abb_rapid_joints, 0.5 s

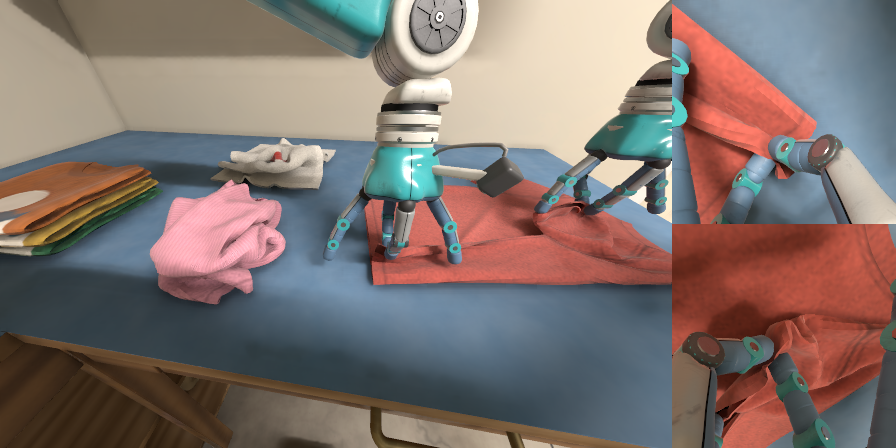R joints 57 52 -52 81 78 -98 -150, 495 -326 48, -16 -1 -99, -98 -11 16, 0, tips 0 -18 122, 85 0 118, 0 -5 123, -75 0 122. L joints 92 16 -96 82 -70 68 -97, 366 -25 35, -26 -3 -97, -96 -10 26, 0, tips 0 -4 119, 75 0 122, 0 -17 120, -76 0 122. Torso joints 425. Base. Head 9 37. Camera 163 13 231, 79 12 -61, 15 -99 0
T_ROB_R: MoveAbsJ [57.3,51.6,-51.8,80.9,78.2,-98.5,-149.8], vmax, fine, tool0;
T_ROB_R: g_MoveTo 0.0;
T_ROB_R: Set_thumb [0.0,-17.8,121.5];
T_ROB_R: Set_index [84.8,0.0,117.7];
T_ROB_R: Set_middle [0.0,-4.8,122.6];
T_ROB_R: Set_ring [-75.2,0.0,121.8];
T_ROB_L: MoveAbsJ [92.4,16.3,-95.9,82.2,-70.3,68.2,-97.0], vmax, fine, tool0;
T_ROB_L: g_MoveTo 0.0;
T_ROB_L: Set_thumb [0.0,-4.2,118.9];
T_ROB_L: Set_index [75.4,0.0,122.0];
T_ROB_L: Set_middle [0.0,-16.8,120.1];
T_ROB_L: Set_ring [-75.6,0.0,122.0];
Set_torso [424.9];
Set_base [0.0,0.0,0.0];
Set_head [8.5,37.2];

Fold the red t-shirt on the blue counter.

T_ROB_R: MoveAbsJ [56.8,50.2,-52.6,78.4,77.1,-97.1,-151.0], vmax, fine, tool0;
T_ROB_R: Set_thumb [0.0,5.8,106.3];
T_ROB_R: Set_index [85.2,0.0,117.7];
T_ROB_R: Set_middle [0.0,-38.1,88.6];
T_ROB_R: Set_ring [-75.3,0.0,121.7];
T_ROB_L: MoveAbsJ [91.9,16.0,-96.0,81.5,-70.3,68.2,-97.5], vmax, fine, tool0;
T_ROB_L: Set_thumb [0.0,-22.6,102.4];
T_ROB_L: Set_index [75.1,0.0,122.2];
T_ROB_L: Set_middle [0.0,12.4,100.1];
T_ROB_L: Set_ring [-75.9,0.0,121.9];
